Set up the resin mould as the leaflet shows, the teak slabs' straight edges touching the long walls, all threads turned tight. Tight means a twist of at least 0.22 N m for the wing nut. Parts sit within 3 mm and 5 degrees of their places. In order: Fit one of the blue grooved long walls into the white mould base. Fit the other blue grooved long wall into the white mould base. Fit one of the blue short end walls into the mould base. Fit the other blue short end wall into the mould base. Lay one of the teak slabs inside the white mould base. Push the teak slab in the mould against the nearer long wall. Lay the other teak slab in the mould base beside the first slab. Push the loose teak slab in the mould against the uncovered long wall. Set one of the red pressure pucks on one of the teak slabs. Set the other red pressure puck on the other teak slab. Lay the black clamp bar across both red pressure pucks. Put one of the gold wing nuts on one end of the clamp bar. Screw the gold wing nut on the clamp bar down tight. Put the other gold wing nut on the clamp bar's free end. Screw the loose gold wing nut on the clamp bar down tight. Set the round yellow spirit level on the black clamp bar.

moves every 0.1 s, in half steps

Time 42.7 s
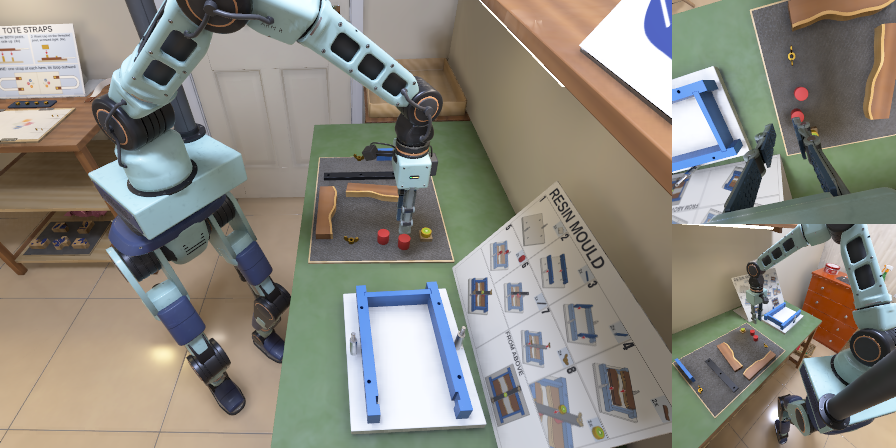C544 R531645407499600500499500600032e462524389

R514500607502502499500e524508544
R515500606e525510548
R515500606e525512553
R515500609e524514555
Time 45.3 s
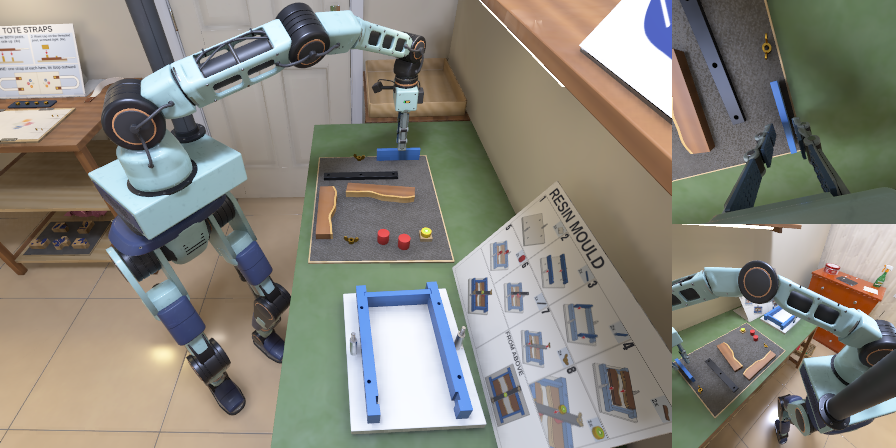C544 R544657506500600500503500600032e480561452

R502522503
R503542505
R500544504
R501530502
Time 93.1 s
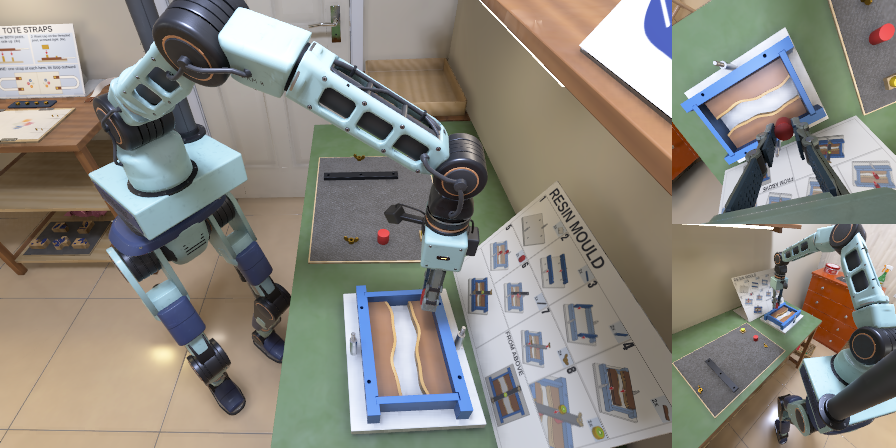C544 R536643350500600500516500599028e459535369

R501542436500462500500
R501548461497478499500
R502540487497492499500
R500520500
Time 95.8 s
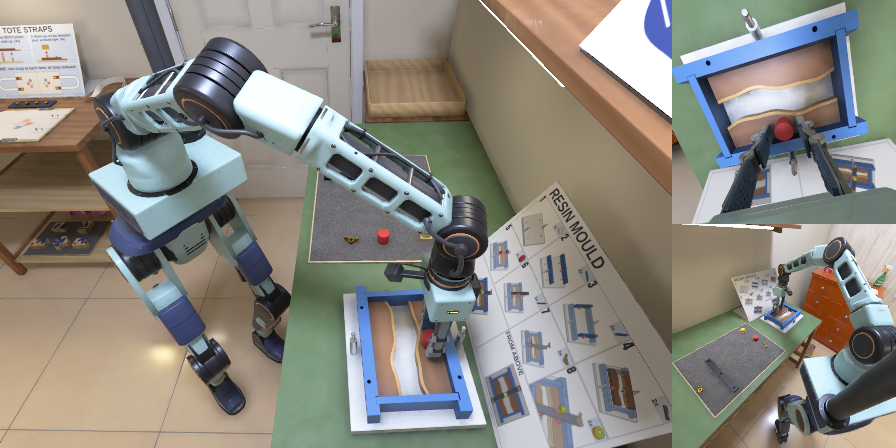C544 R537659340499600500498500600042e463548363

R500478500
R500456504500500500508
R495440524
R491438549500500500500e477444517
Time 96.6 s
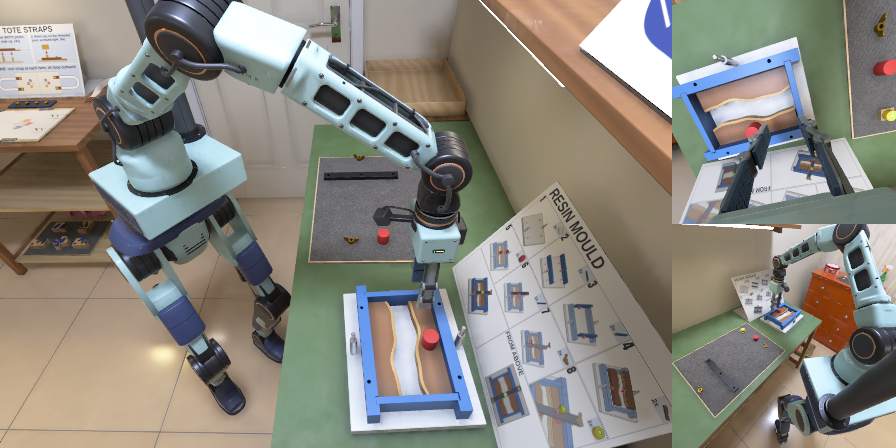C544 R533645361500600499499501600050e457531372

R479500599502502499500
R482500599
R482500599501502502500
R481500602
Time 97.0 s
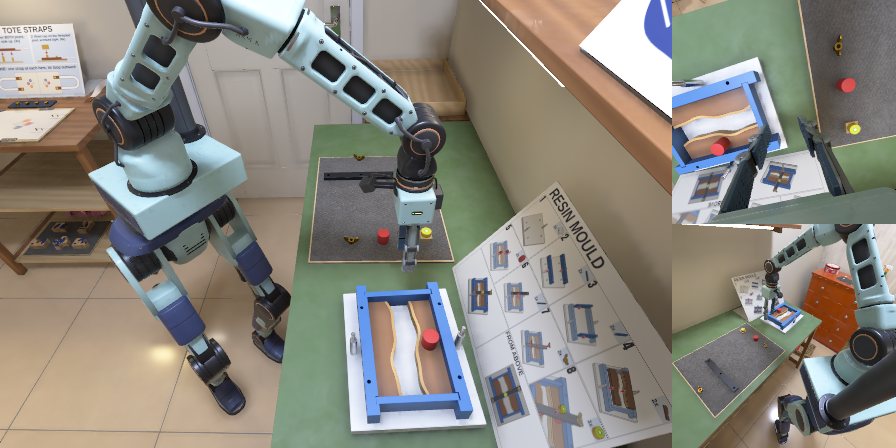C544 R528645382500600499500501600050e457523381

R482500599
R482500599503502501500
R482504599
R482510595502502499500
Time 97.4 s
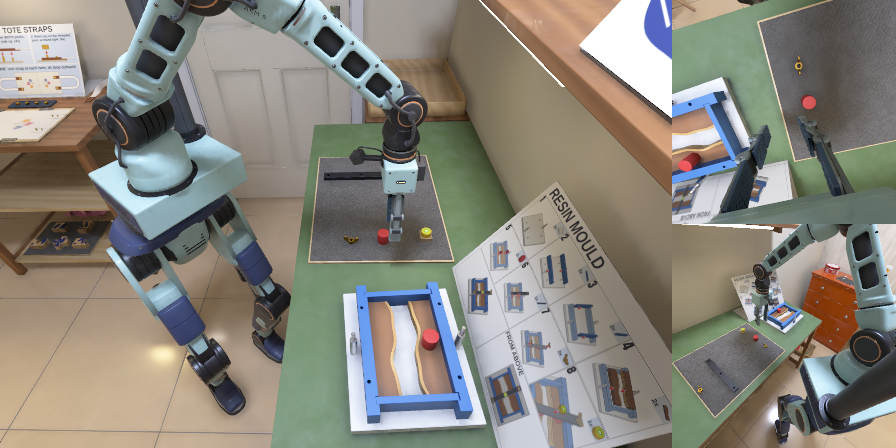C544 R524645404500600500501500600050e458519391

R485532579
R489554554e529522518
R495556528e529528507
R499540510e522522502
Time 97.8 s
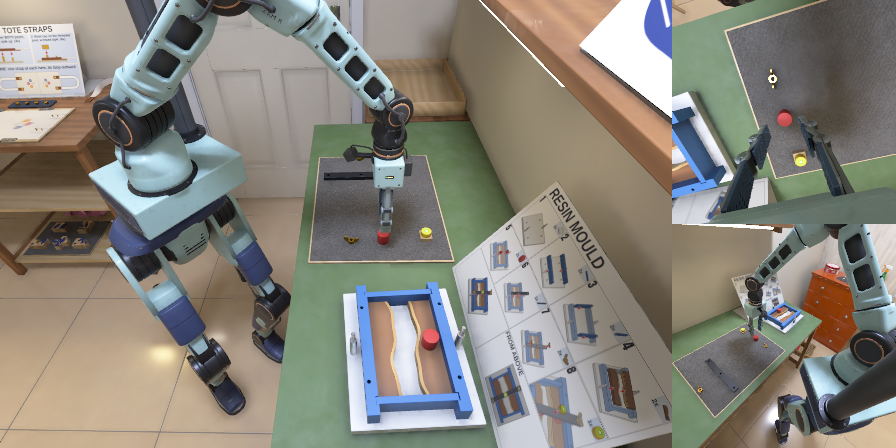C544 R522655416500600500502500600050e463522397

R499520503e511512499
R500508500500500500500
hold
hold
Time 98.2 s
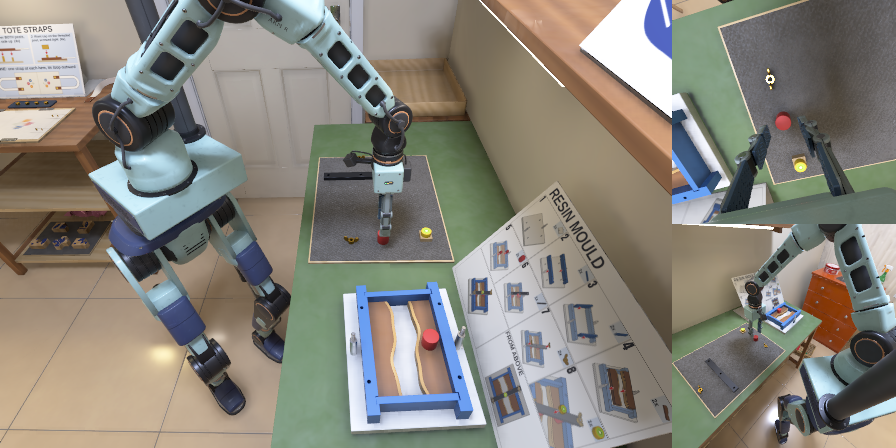C544 R522657417500600500502500600050e464524397

hold
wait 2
R501516497
R503532496
R501542497
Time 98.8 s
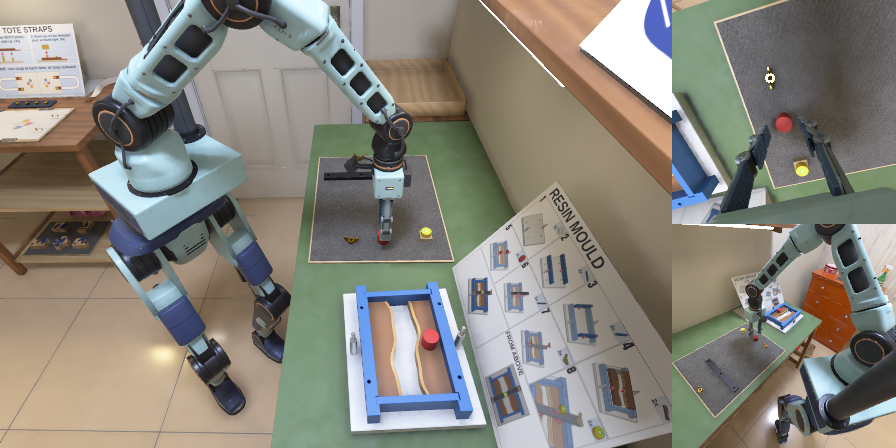C544 R522662416500600500502500600050e466525397

R500540500
R500530500
R500520500
hold
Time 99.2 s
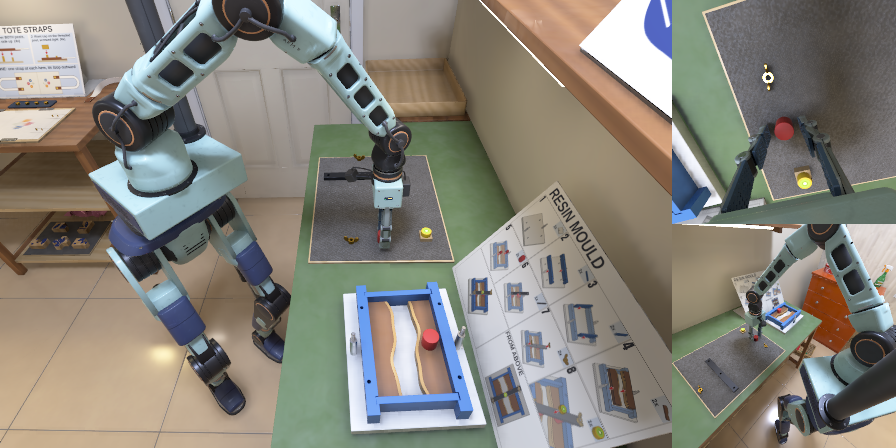C544 R522668416500600500502500600050e469530397

hold
R500500500500500500469
hold
hold
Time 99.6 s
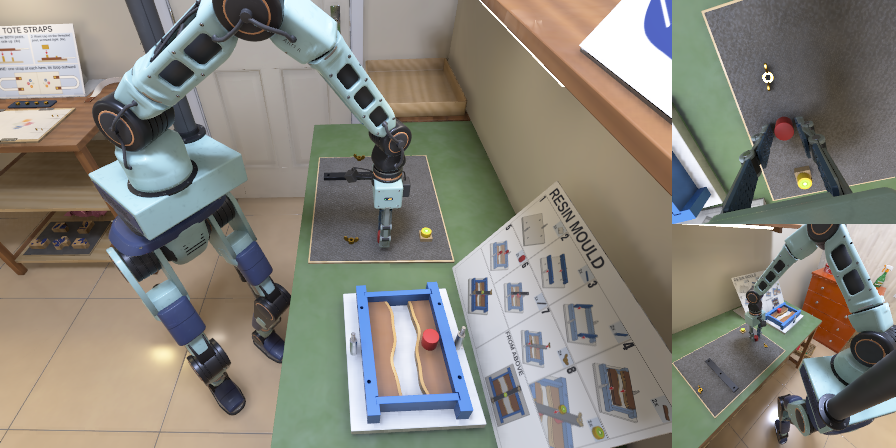C544 R522668416500600500502500600035e469530397

hold
hold
hold
hold
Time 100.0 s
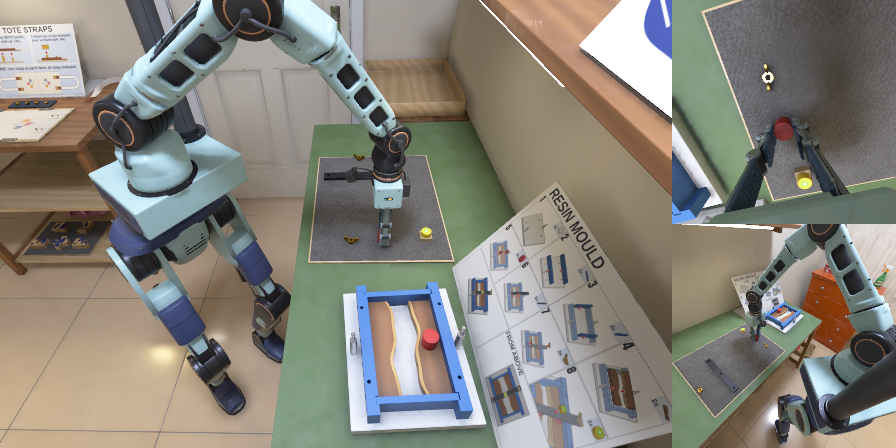C544 R522668416500600500502500600028e469530397

hold
R500476500
R499448498
R497418495
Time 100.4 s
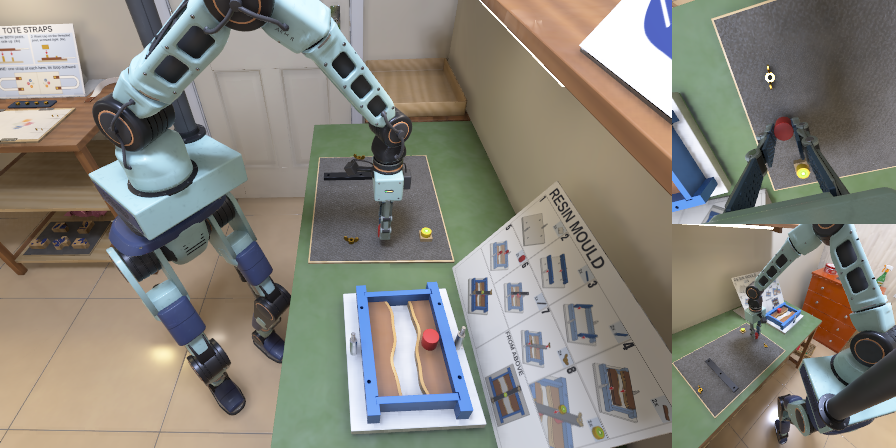C544 R522660416500600500502500600028e467526397

R498408488
R496412461
R492430431
R491460409501498502500
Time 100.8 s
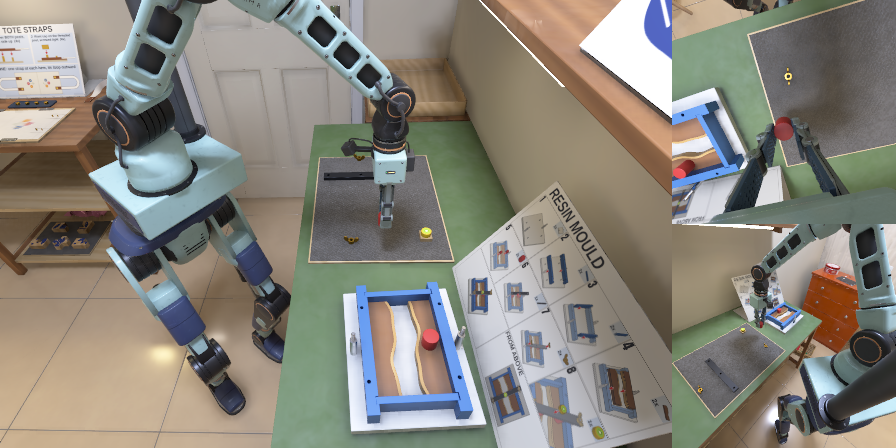C544 R521643405500600500502500600028e456516393

R490486396
R490498391500498500500
R488500392e478508448
R488500392498498501500e480510447
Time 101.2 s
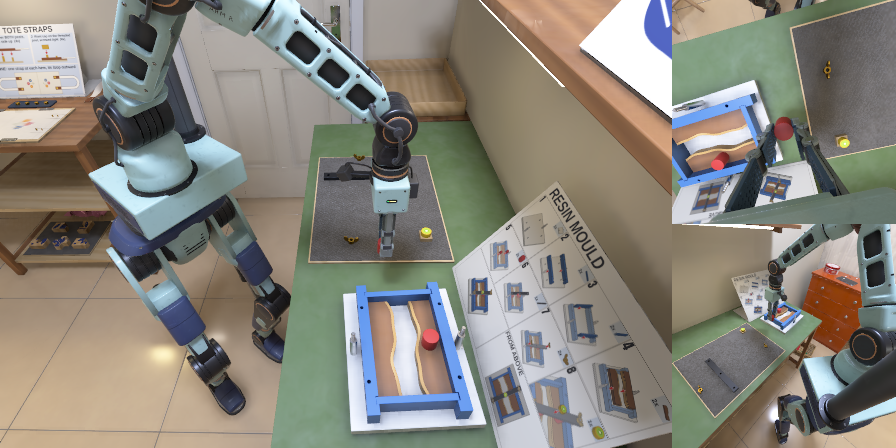C544 R518642382500600501500499600028e450517382

R490500391498498501500
R489500389
R488500392499498498500
R488500392
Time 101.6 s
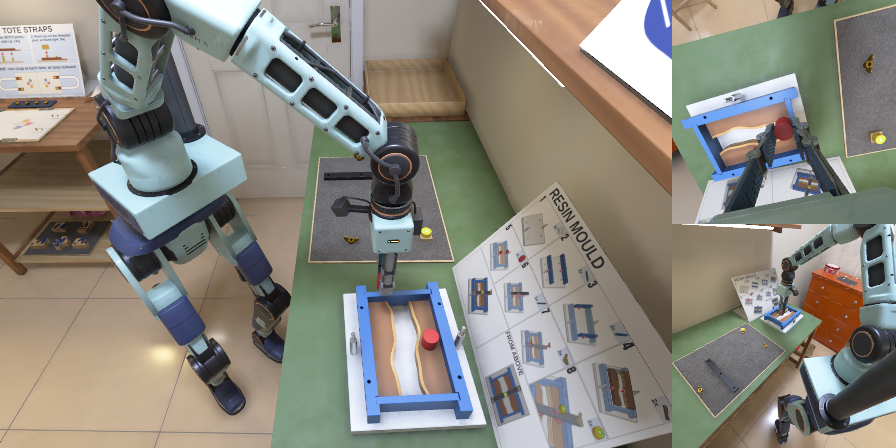C544 R516642359500600501498499600028e446520372

R487504395498498501500
R489522406498498501500
R492538424
R497544454
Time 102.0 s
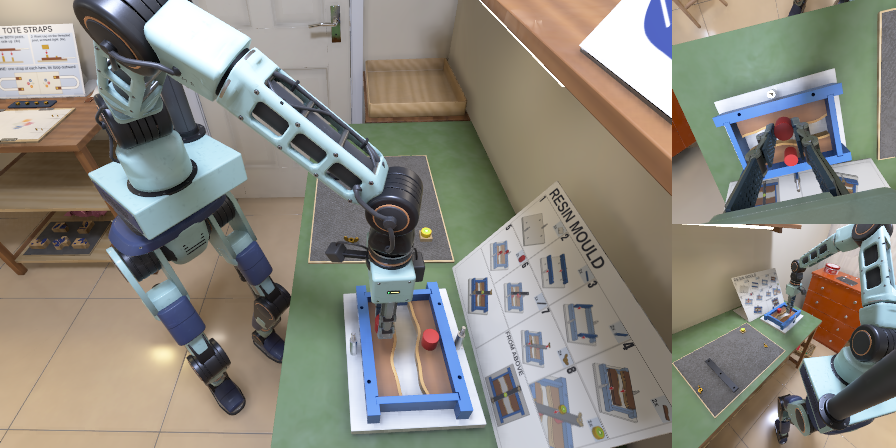C544 R514648340500600501497499600028e445527363

R500538484
R500524500
hold
R500502500
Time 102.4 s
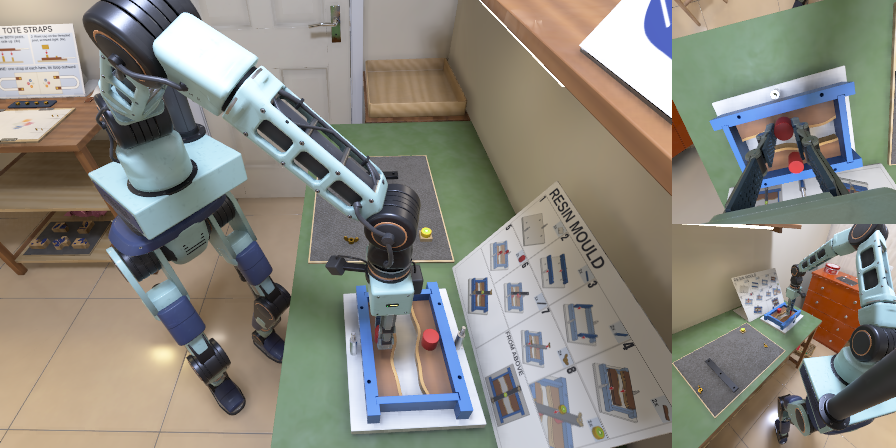C544 R514652339500600500497500600028e447530361

hold
hold
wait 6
R500516500
R502532499
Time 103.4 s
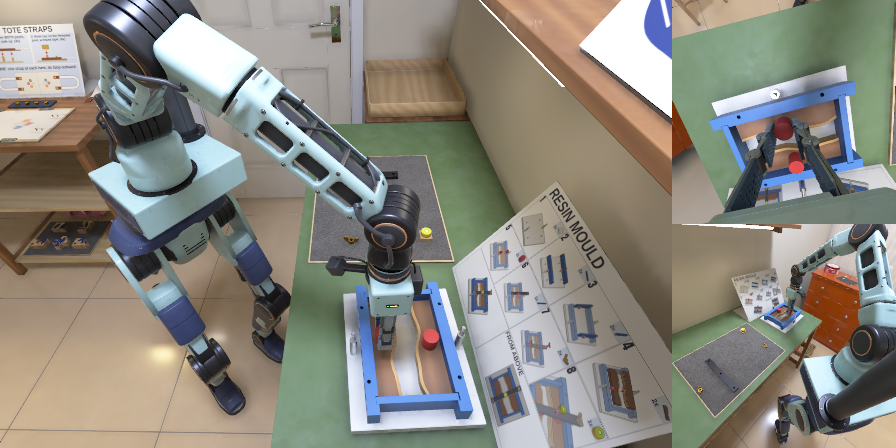C544 R514654339500600500497500600028e447531361

R503532501
R501522502
R500508500
hold
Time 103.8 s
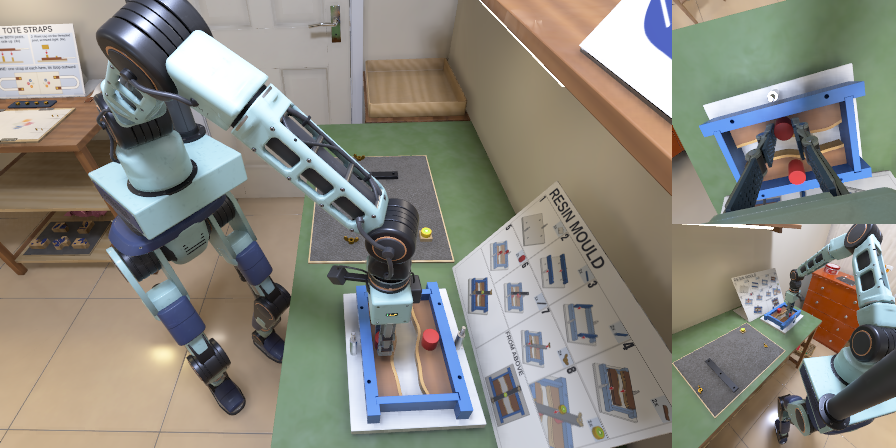C544 R514659340500600500497500600028e449533360

hold
R500500500
R500500500501500502514
hold
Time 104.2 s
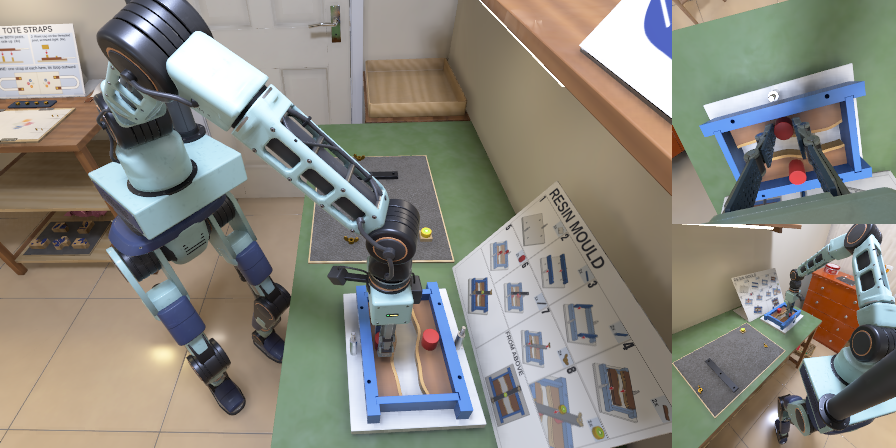C544 R515659339499600500497500600036e449534360

hold
hold
R500496500
R500476500
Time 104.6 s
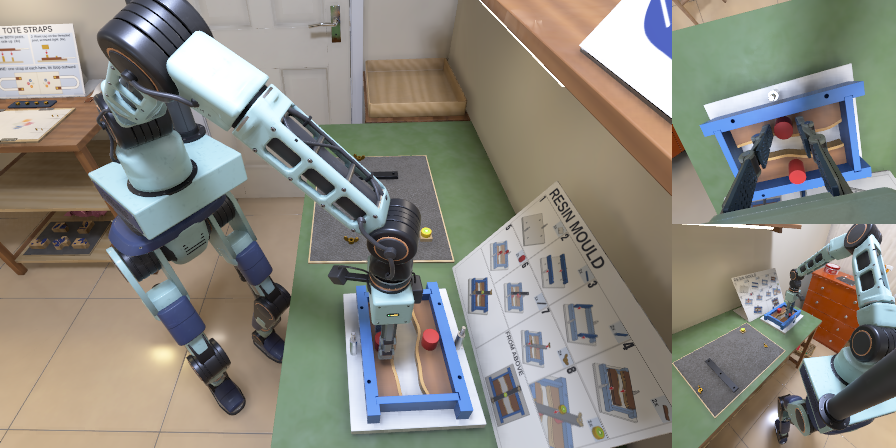C544 R515658340499600500497500600042e449534360

R500452504499500498504
R498438529
R498440558
R499462585e491460537
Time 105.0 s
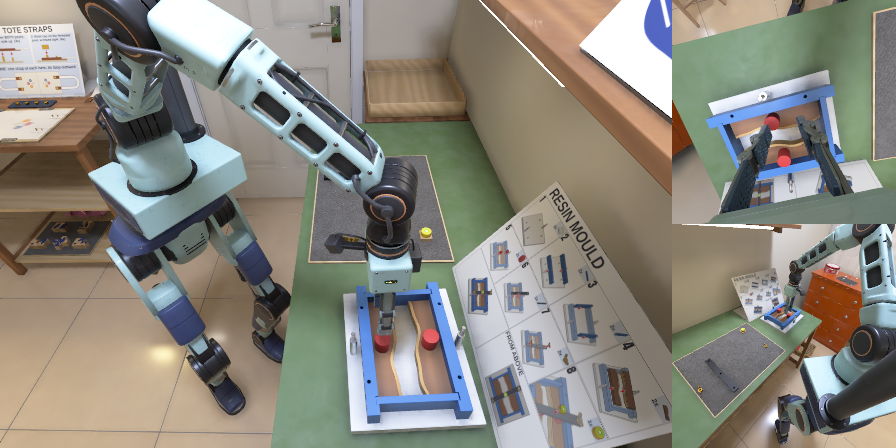C544 R514645348500600500497500600046e446525365

R499486601
R498500607501502502500
R499500610
R499502608
